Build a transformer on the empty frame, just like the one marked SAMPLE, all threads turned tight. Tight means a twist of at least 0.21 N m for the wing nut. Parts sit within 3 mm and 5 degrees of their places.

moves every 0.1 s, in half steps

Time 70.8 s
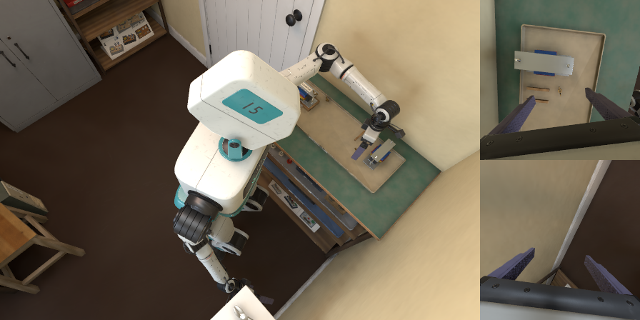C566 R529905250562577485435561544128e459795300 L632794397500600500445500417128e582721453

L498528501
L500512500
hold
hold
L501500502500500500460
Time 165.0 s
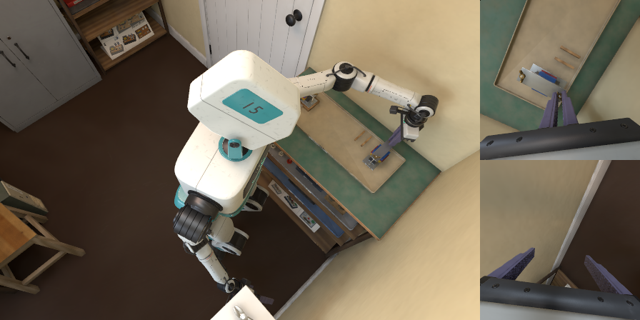C566 R529905250562577485435561544128e459795299 L663787398500600499525500597011e595720430

hold
hold
hold
L498500501503496501527
L498500501503486501500
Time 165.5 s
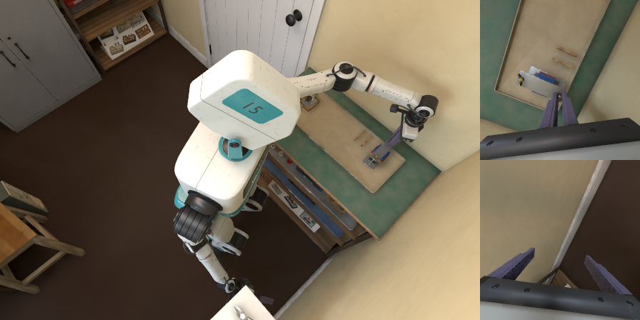C566 R529905250562577485435562544128e459795299 L663787398500600500528500596011e595720430

L498500501500450500500
L500500500500416500500
L502500499500402500500
L502500499500398500500
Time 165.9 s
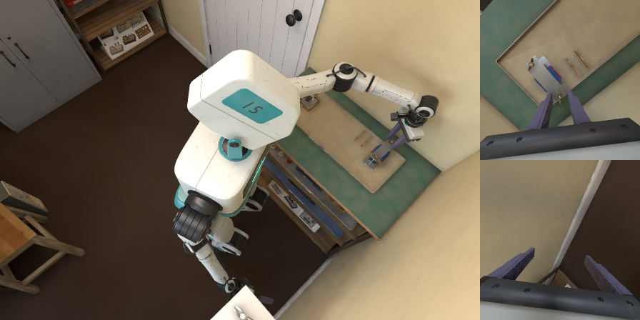C566 R529905250562577485435561544128e459795299 L663787398500600500475500597038e595720429

L500500500500398500500
L500500500500400500500
L500500500500400500500
L500500500500398500500
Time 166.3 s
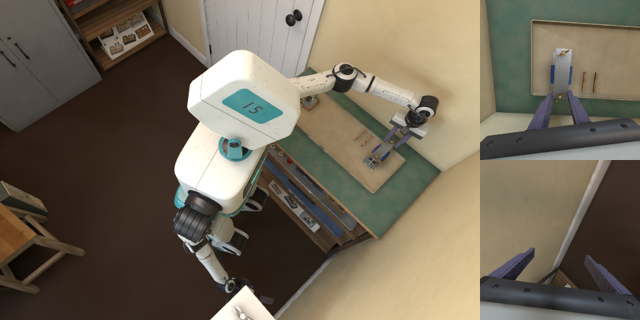C566 R529905250562577485435562544128e459795299 L663787398500600500414500551038e595720429

L500500500500398500500
L500500500500400500500
L500500500500400500500
L500500500500400500500
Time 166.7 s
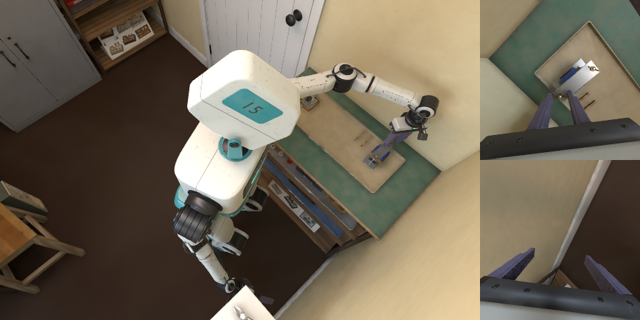C566 R529905250562577485435562544128e459795299 L663787398500600500403500477038e595721429

L500500500500398500500e499496503
L498500501500406500500
L500500500502442499500
hold
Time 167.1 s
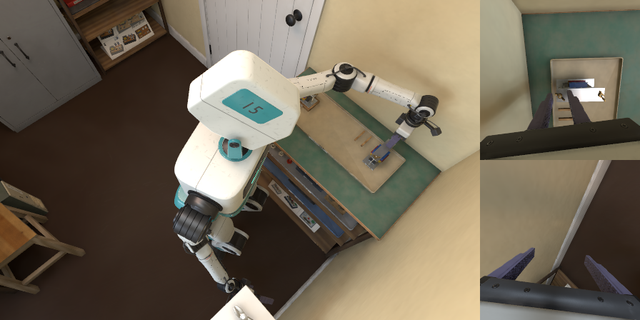C566 R529905250562577485435562544128e459795299 L663787398500600500436500424038e595720429

L500500500500498500500
hold
L500500500500500500463
L502500499500504500500
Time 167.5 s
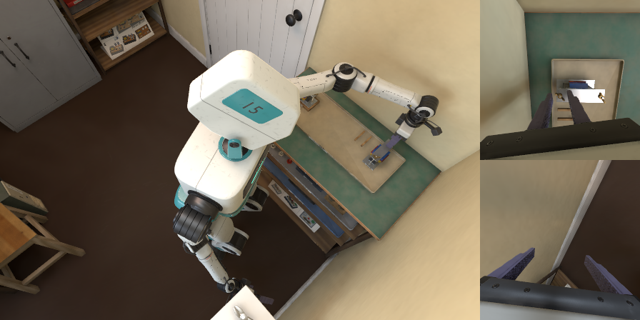C566 R529905250562577485435562544128e459795299 L663787398500600500437500423038e595720429

L502500499500516500500
L500498500500550500500
L500498500500586500500
L500498500500602500500
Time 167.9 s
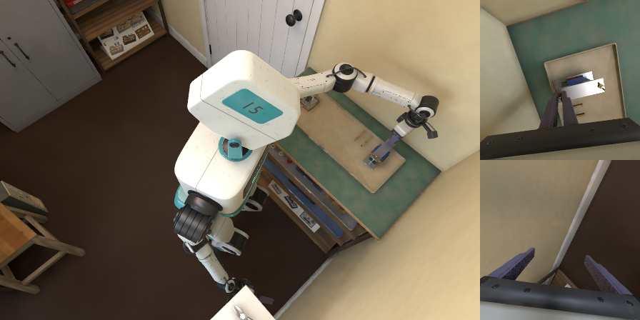C566 R529905250562577485435561544128e459795299 L663787398500600500413500451011e595720429

L500498500500606500500
L500498500498606501500
L500498500498606501500
L500498500500606500500
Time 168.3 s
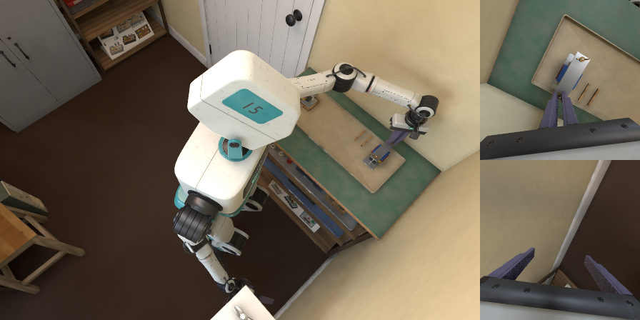C566 R529905250562577485435562544128e459795299 L663787398500600500404500529011e595720429

L500498500500608500500
L500498500500608500500
L500498500500600500500
L500498500500564500500
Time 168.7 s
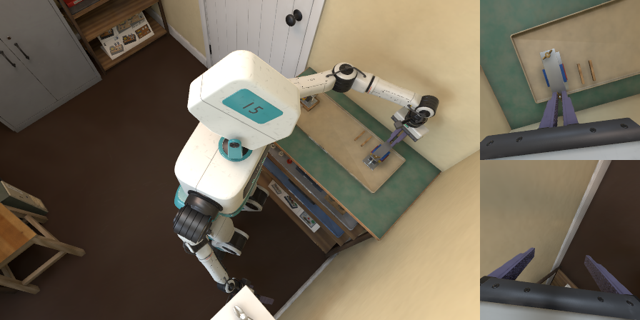C566 R529905250562577485435561544128e459795299 L663787398500600500453500588011e595720429

hold
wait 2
L500498500500502500526
hold
hold
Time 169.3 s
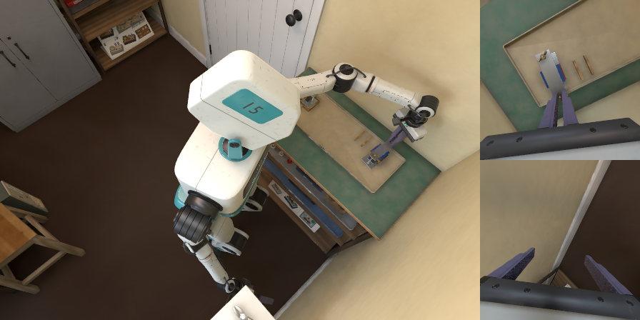C566 R529905250562577485435561544128e459795299 L663787397500600500462500592011e595720429

hold
hold
hold
L495498498500492500500
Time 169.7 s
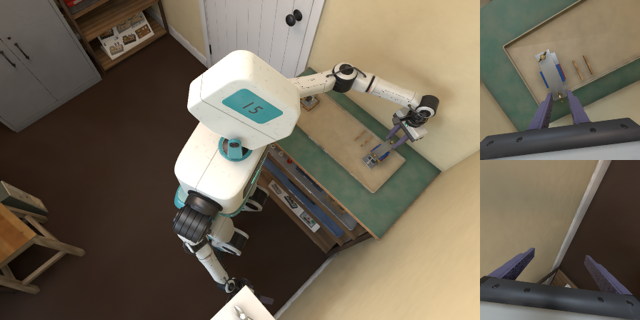C566 R529905250562577485435562544128e459795299 L663787397500600500462500593037e595720429

L488494492500476500500
L479490485500456500500
L468486476500436500500e492490523
L462484470500420500500
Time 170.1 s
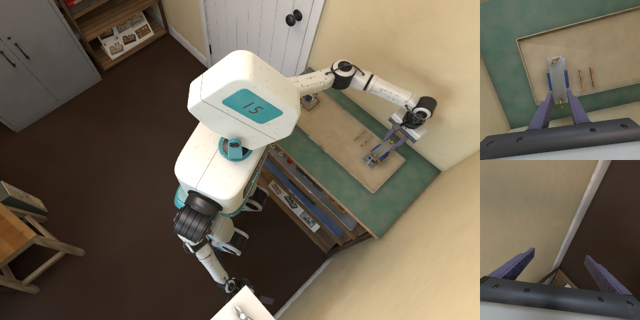C566 R529905250562577485435562544128e459795299 L658785394500600500435500576037e594719433

L460482467500412500500
L458482467500410500500
L458480467498410501500
L458486467498410501500
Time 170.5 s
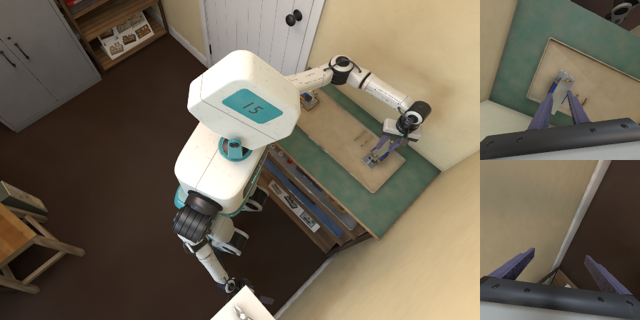C566 R529905250562577485435562544128e459795299 L649780387501600500402501518037e592718436

L458496467499410503500
L466512475499424503500
L484528487500450500500
L496534495500474500500
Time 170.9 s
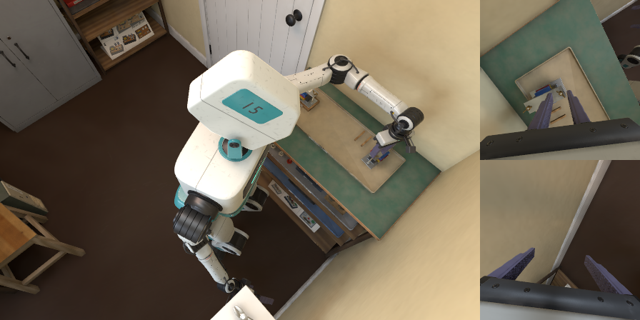C566 R529905250562577485435562544128e459795299 L643782382501600500407501464037e592719437

L497528499
L500516500
hold
hold
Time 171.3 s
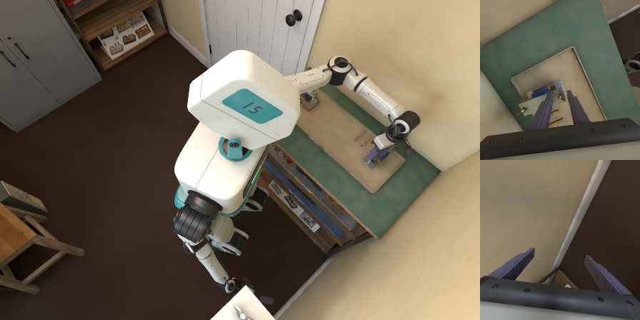C566 R529905250562577485435562544128e459795299 L642787382500600500408500461037e592721437

hold
L500500500500504500463
L498500501500514500500
L498500501500544500500
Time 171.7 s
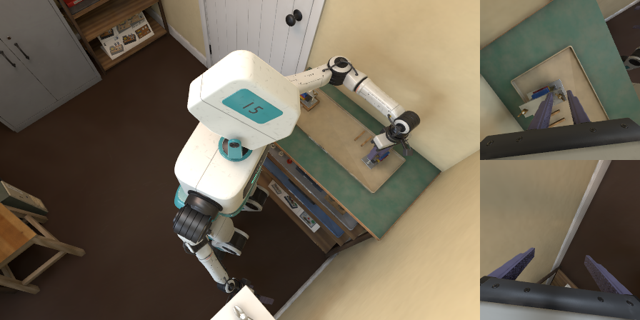C566 R529905250562577485435562544128e459795299 L642787382500600500405500470037e592721438

L501500502500576500500e502492499
L501500502500590500500
L500500500500592500500
L499500498500592500500
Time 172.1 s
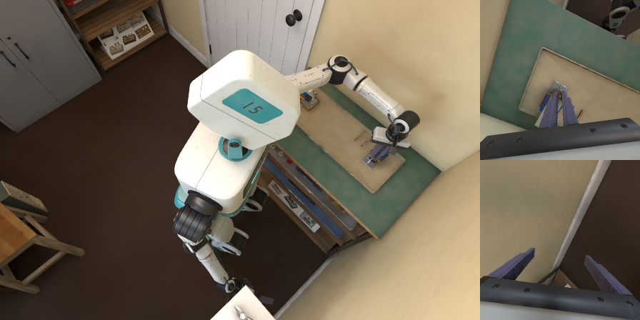C566 R529905250562577485435562544128e459795299 L642787382500600500406500535011e592720438

L499500498500594500500
L499500498500594500500
L499500498501588502500
L499500498501556502500
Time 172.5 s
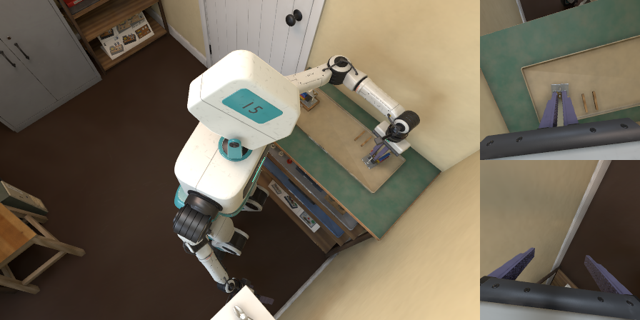C566 R529905250562577485435562544128e459795299 L642787382500600500446500584011e592720438

hold
L499500498500504500500
hold
L500500500500506500500
L500500500500524500500
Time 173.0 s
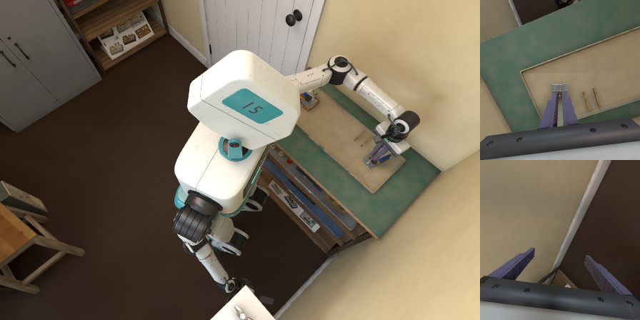C566 R529905250562577485435562544128e459795299 L642787382500600500450500587011e592720438

L500500500500542500500
L499500498500532500500
hold
hold
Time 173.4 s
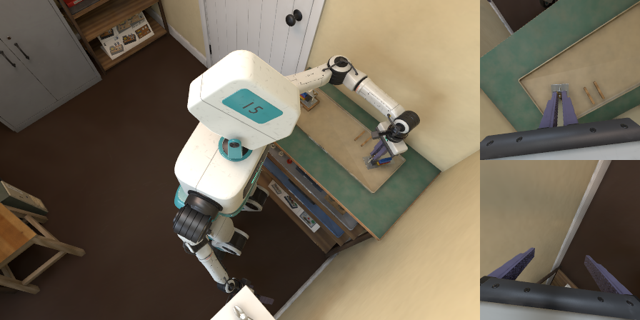C566 R529905250562577485435562544128e459795299 L642787382500600500469500595011e592720438

L498500501501524502500
L498500501501544502500
L499500498500532500500
L499500498500512500500
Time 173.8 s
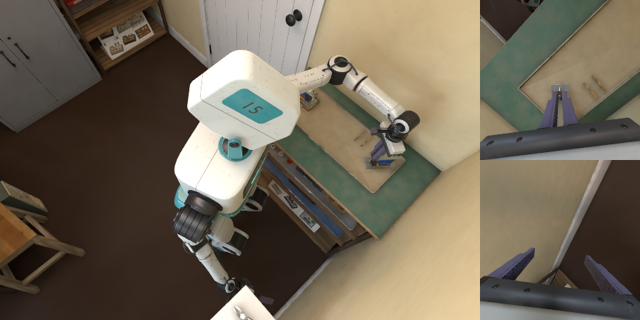C566 R529905250562577485435562544128e459795299 L642787382500600500488500599011e592721438

L500500500
hold
hold
L500506500500504500500
L500510500500508500500
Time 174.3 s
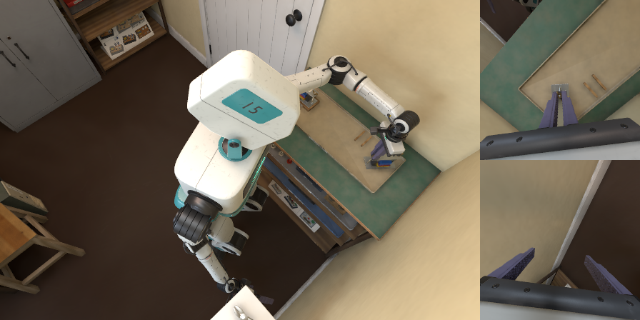C566 R529905250562577485435562544128e459795299 L642787382501600500490500599011e592721438

L500510500501522502500
L500510500501538502500
L500510500501544502500
L500510500500542500500e499496503
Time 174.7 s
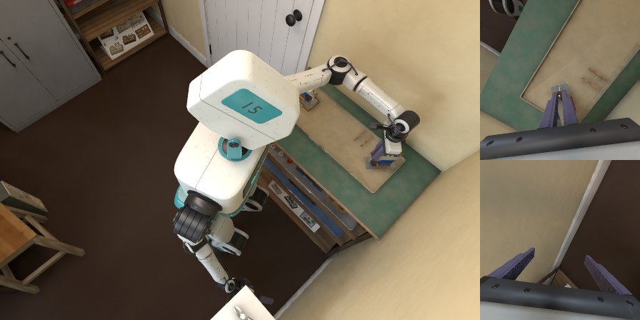C566 R529905250562577485435562544128e459795299 L642787382500600499514501599011e592721438

L500510500500528500500
hold
hold
L498506501503504501540
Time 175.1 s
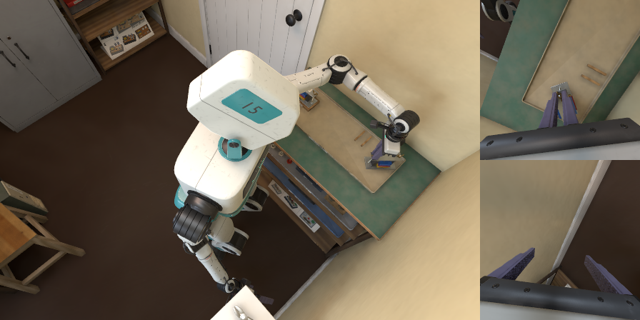C566 R529905250562577485435562544128e459795299 L642787382500600499521501598011e591720438

L498502501503504501540
L498500501501504502540
L498500501500504500540
L501500502500502500540
